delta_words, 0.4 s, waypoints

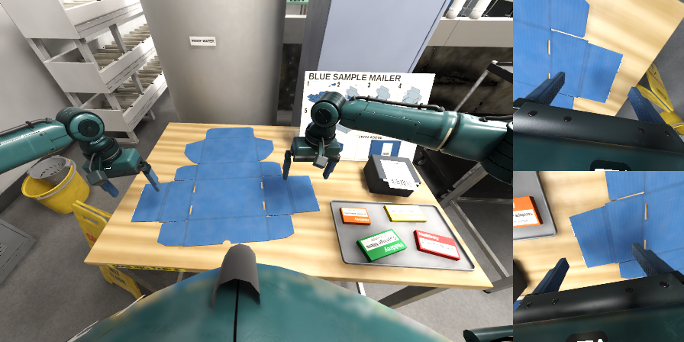R 143 437 393, -5 100 0, -100 -5 -7, 110. L -332 443 345, 10 100 -1, -99 10 -10, 110. Base. Head -4 47. Camera 1334, 0 73 68, 100 0 0

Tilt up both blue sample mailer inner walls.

R right 0 L right 2 away 8 cw 2 tipleft 3 E501500
